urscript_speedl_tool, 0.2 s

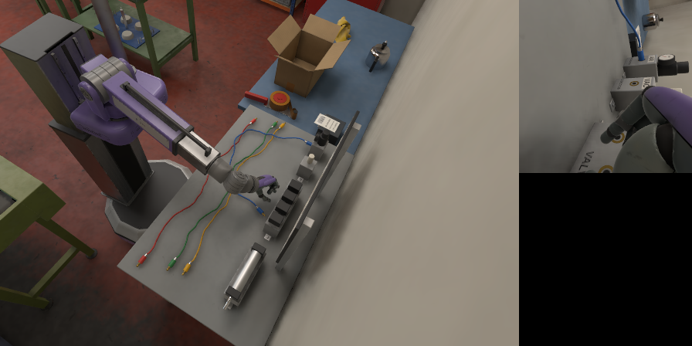R 154 1069 537, 53 79 -30, 49 0 87, 16, tips 15 24 122, 15 72 123, 6 37 87, -8 31 79, -18 32 70. Base. Camera 1126, 8 86 51, 100 -10 0

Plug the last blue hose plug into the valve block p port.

speedl(in_tool([0.075, -0.042, -0.076, 0.14, -0.02, 0.12]), a=5)
rq_move(211)
set_thumb([0.000, 0.000, 0.000])
set_index([0.000, 0.000, 0.000])
set_middle([0.000, 0.000, 0.000])
set_ring([0.000, 0.000, 0.000])
set_little([0.000, 0.000, 0.000])
set_base([0.000, 0.000, 0.00])
